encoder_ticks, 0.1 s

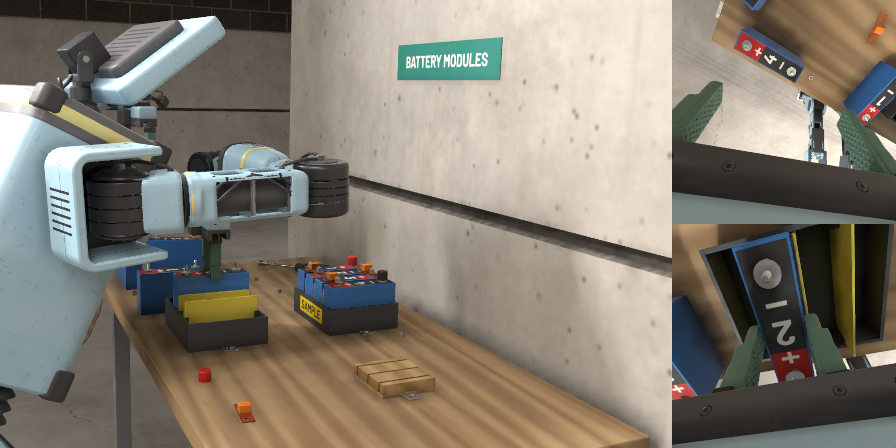R joints 120 22 -89 122 93 -91 117, 363 -40 126, 1 0 -100, -30 -95 0, 40. L joints 145 67 -86 104 -71 115 -138, 426 384 321, 0 0 -100, 0 -100 0, 110. Torso joints 402. Base. Camera -476 -1334 495, 66 73 -17, 74 -67 3
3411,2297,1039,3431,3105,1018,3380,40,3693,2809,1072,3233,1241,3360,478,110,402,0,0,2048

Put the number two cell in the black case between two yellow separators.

3401,2297,1018,3434,3086,1033,3382,30,3693,2810,1072,3235,1241,3360,478,110,402,0,0,2048
